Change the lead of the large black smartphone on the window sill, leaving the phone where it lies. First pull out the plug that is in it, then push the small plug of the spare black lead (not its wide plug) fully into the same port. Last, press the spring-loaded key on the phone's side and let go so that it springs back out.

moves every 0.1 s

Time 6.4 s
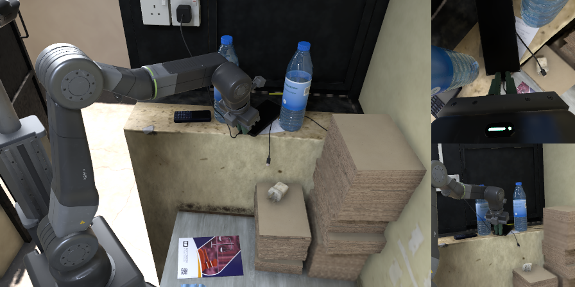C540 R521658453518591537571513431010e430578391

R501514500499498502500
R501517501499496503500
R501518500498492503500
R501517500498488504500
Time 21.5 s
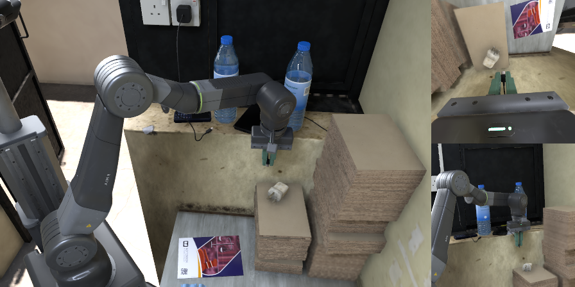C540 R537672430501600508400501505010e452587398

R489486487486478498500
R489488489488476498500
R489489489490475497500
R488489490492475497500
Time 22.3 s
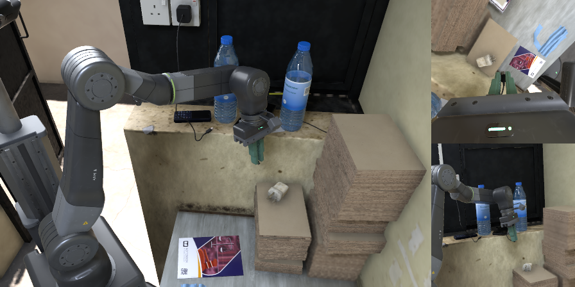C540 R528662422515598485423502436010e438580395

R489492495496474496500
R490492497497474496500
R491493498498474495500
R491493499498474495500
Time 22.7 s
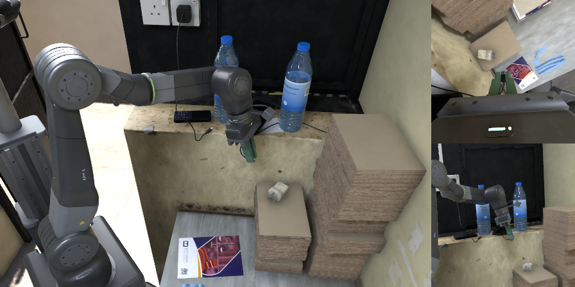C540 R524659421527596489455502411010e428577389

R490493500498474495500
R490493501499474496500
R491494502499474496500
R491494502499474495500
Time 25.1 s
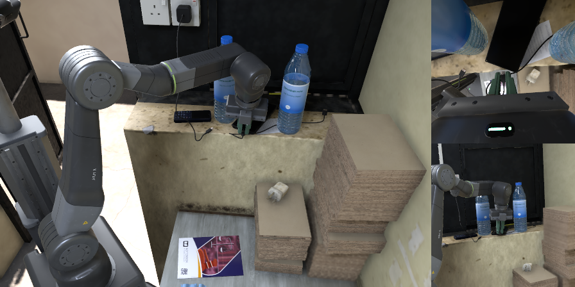C540 R520656449498597526599505487010e438581395

R498500500501502500500
R497500501501503501500
R496500502501504501500
R497501501501504501500
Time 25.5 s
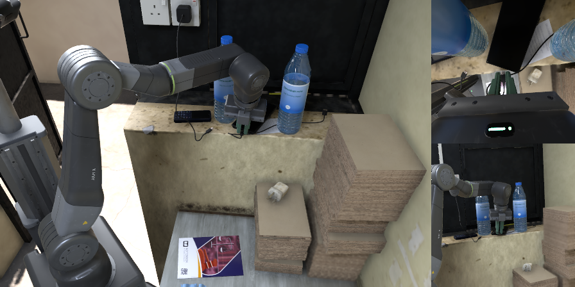C540 R519657450498596527598507483010e437580395

R498500501
hold
R499499499500501500500
hold
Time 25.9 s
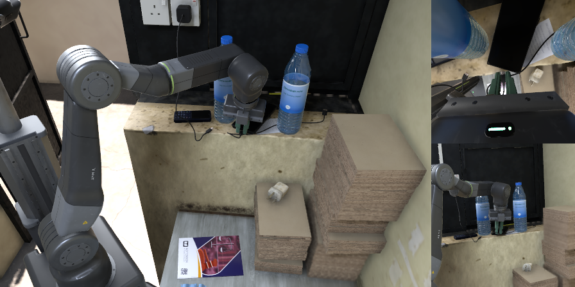C540 R519657450498596528598507480010e437580395

R499500499
hold
hold
hold
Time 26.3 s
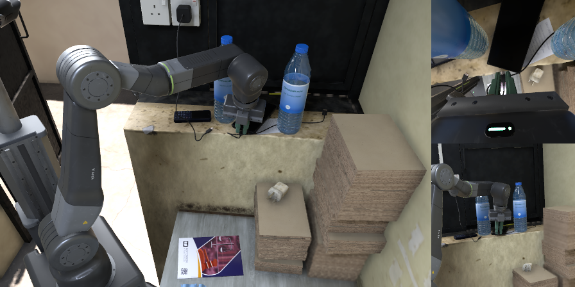C540 R519657450499596528598507480010e437580395

R499500500500499501500
R500500501
R500500501501499501500
R499501500503499500500
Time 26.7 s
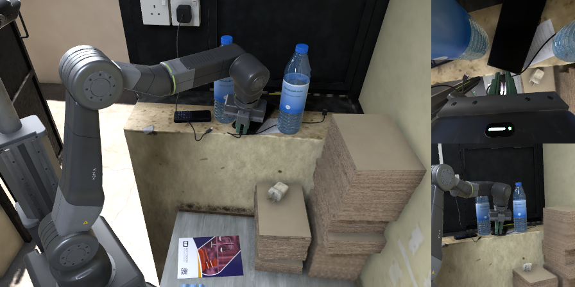C540 R519657451497596528598509481010e438581396

R499502499505500498500
R500503499505500496500
R499504499504500497500
R499506500503500498500
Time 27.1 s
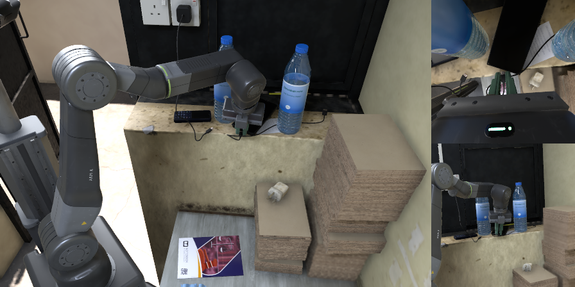C540 R519659451501594535598506482010e436580393

R500508500502500499500
R501511501
R501514502
R501516502
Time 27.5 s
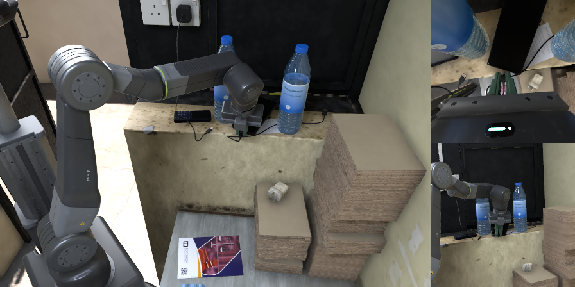C540 R519659451504593538598503482010e435579393

R501517502
R501518502
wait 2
R501516502
R501513502
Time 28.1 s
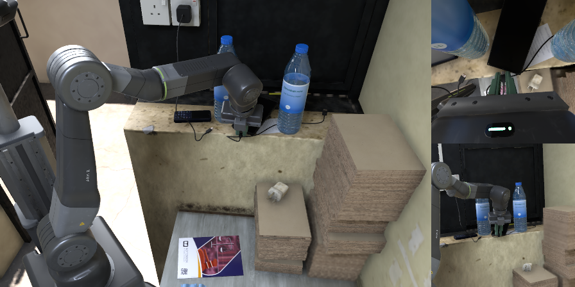C540 R519659451504592538598503482010e435579393

R500509501498501503500
R500504500
R500500500497500503500
R500497500495500503500
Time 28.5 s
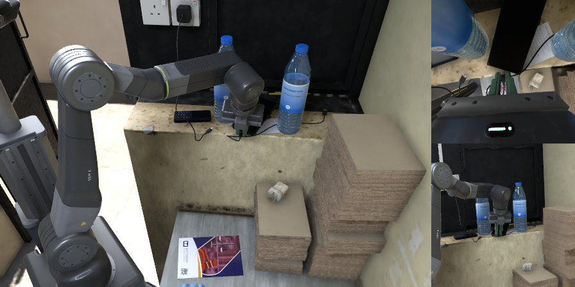C540 R519659451502593536598505481010e435580393

R500496500495500503500
R499496500495500504500
R500497498496500503500
hold
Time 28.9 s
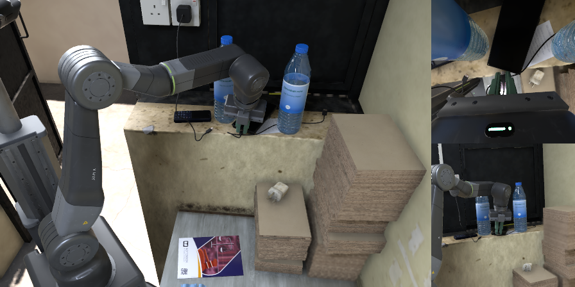C540 R519657451497596529598508481010e438581396

R499499497499500501500
R499499498
R499499499500500500500
hold
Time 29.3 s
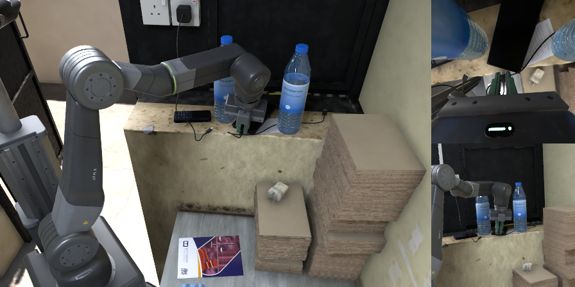C540 R519657451497596528598509481010e438581396

hold
R500500499
hold
hold
hold
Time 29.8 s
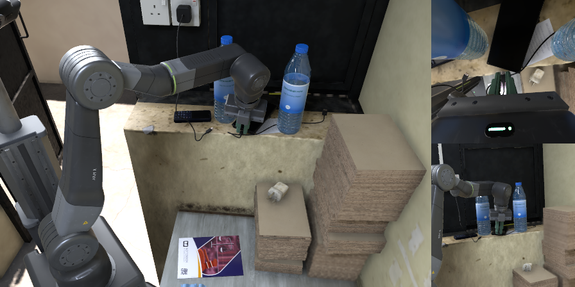C540 R519657451497596528598509481010e438581396

R499500500
R500500501
R500501501501500499500
R500502500503500498500
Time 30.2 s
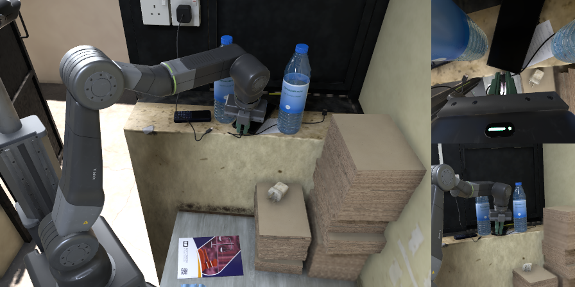C540 R519657451498596529598508481010e438581396

R499502499504500497500
R499503498505500497500
R499504499505500497500
R500506500503500498500
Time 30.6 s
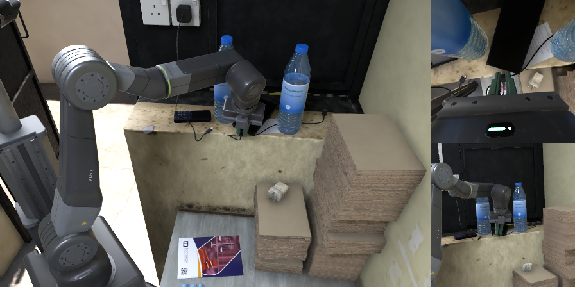C540 R519659451502593536598505481010e436580393

R500508501501500499500
R500511501
R500514501
R500516502
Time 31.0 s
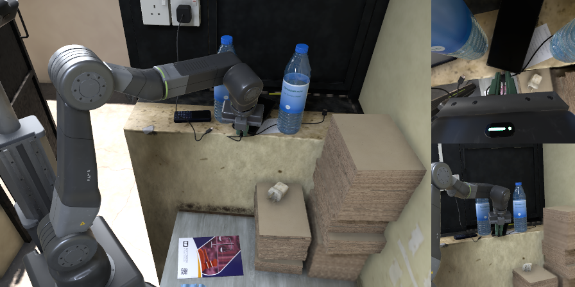C540 R519659451505593538598502481010e435579393

R500517502
hold
R500517502
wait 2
R500517502499500505507
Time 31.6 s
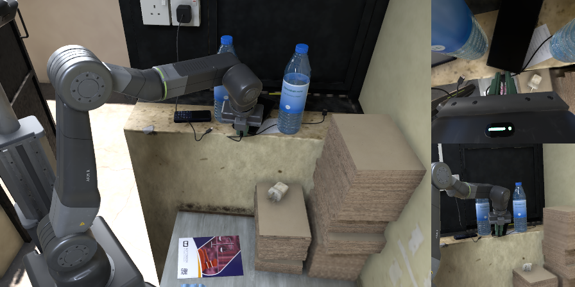C540 R519659451505592538598502481010e435579393

R500517502499501506500
hold
hold
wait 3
R501517502498501503500
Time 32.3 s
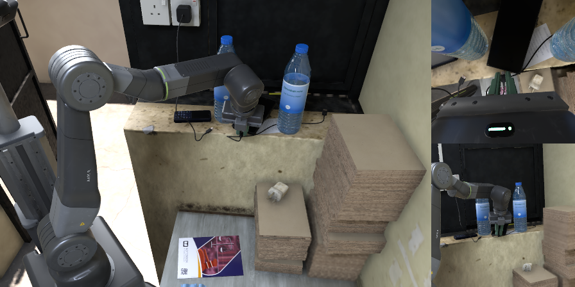C540 R519659451504592539598504481010e435579393

R501518503498502504500
R501517503498504504500
R501517503498506504500
R501517503498507504500
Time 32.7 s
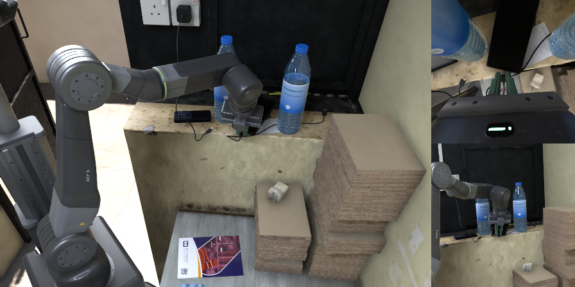C540 R519659451506592539597505476010e435579393

R501517503498506504500
R501518503498505504500
hold
hold
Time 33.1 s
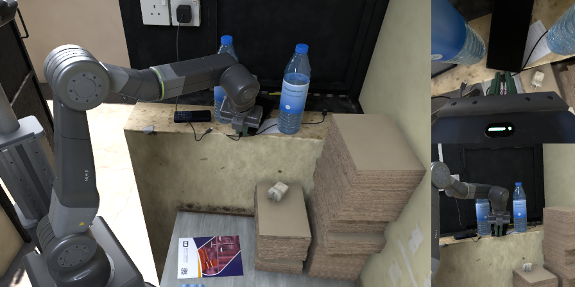C540 R519659452508592539595505469010e434579392

R501517502498501504500
hold
hold
R501519503498501504500
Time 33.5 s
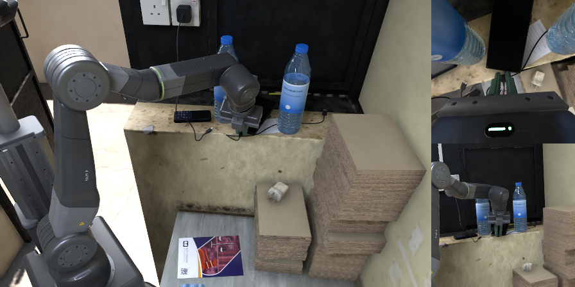C540 R519659452508592539595505469010e434579392

R501519504498502504500
R501520504498505505500
R501519504499507505500
R501520504499508505500
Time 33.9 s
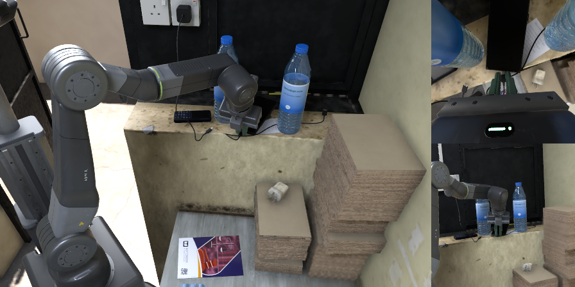C540 R519659452510591539592506462010e433579392

R501519504499508505500
R501520504498506505500
R501520504498504505500
hold
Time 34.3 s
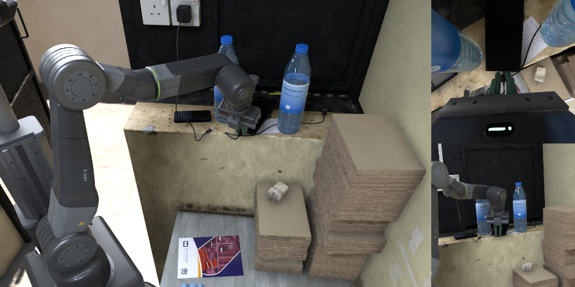C540 R519659453513591538589507455010e432578392

hold
hold
hold
hold
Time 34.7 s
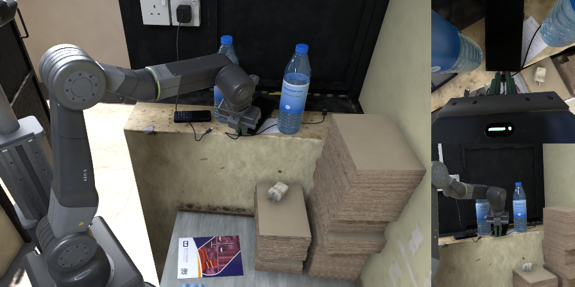C540 R519659453513591539589507455010e432578392

R501520503499502504500
R501520503499503504500
R501519503499505505500
R501519504499507505500
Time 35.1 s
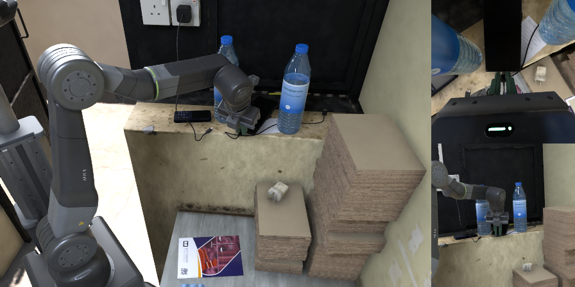C540 R519659453515591539586507450010e432578392

R501519504499508505500
R500519504500508505500
R500519503500506505500
R500519503499504505500
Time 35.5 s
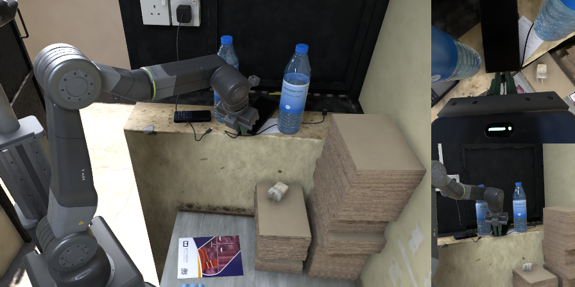C540 R519659453518590539581508443010e430578391

hold
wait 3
R500518502
R500515502499501504500
R500511501499500503500
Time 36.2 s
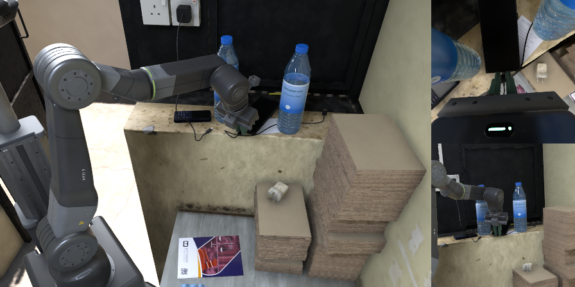C540 R519659453518590539581509442010e430578391

R500506501499500502500
R500502500
R500498500498500502500
R500497500496499502500
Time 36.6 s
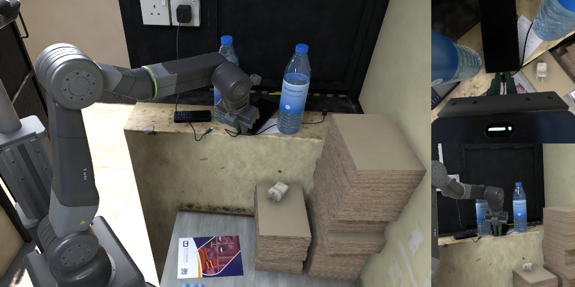C540 R519658454517592536581509441010e430578391

R500497500495500503500
R500498500496500503500
R499499499497500502511
R499499499499500501500
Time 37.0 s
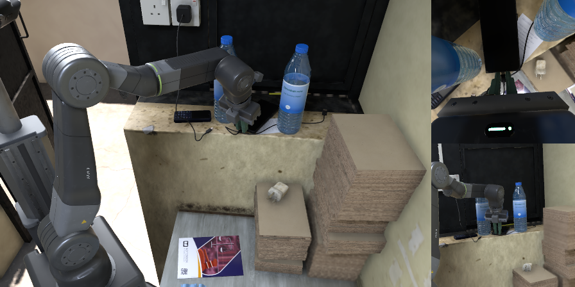C540 R520658454513594531580508441010e432579394

hold
hold
hold
hold
hold
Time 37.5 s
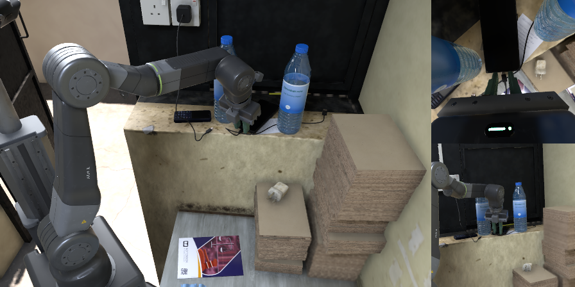C540 R520657454513594531580508441021e432579394

R499497498
R499493498500499500504
R498489498499494499500
R498488498498489498509
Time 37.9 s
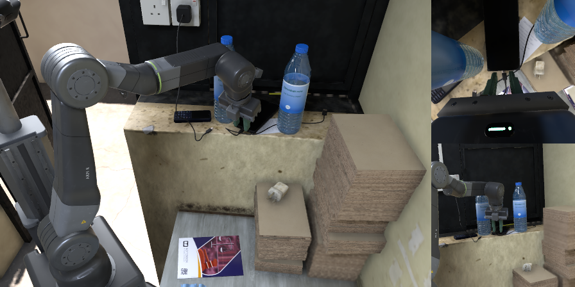C540 R519654453512594531584507446031e431578393

R499491497498485497500
R499494498498483497505
R499495498497483497500
R499497499497483496505
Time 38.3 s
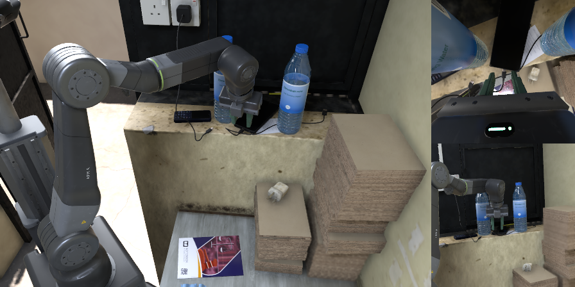C540 R519651453509595529595501469041e432579393

R500498499498483496500
R500498500498483497505
R501498500498483497500
R501499500499482497505
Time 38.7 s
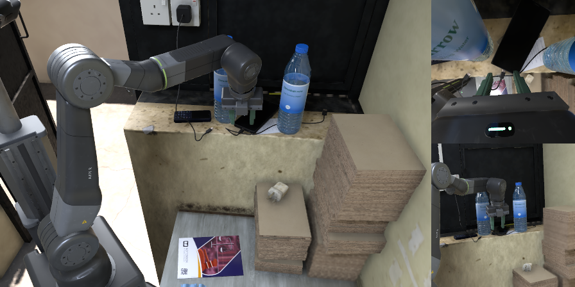C540 R519651453506596529600495495051e434579394

R501499500499482497500
R502500501499483497505
R502500501499483497500
R502500501499483497505
